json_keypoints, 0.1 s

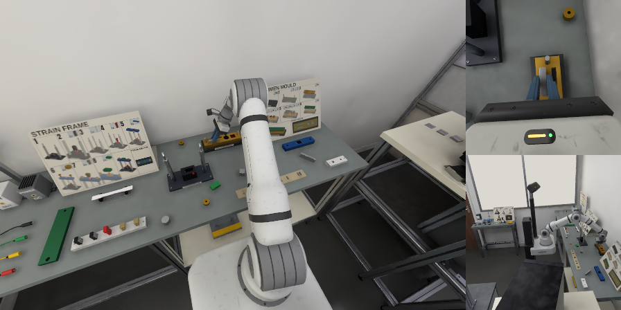R 710 -19 63, 1 48 -88, 100 -2 0, 14. Base. Camera -2 124 734, 63 -22 -75, -33 -94 0
{"arm": {"points": [708.8, -76.0, 168.7, 693.2, -18.3, 63.3, 726.8, -18.9, 63.4]}, "base": [0.0, 0.0, 0.000]}

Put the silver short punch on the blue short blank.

{"arm": {"points": [708.8, -76.0, 163.9, 700.0, -18.4, 58.5, 720.3, -18.8, 58.5]}, "base": [0.1, 0.0, 0.000]}
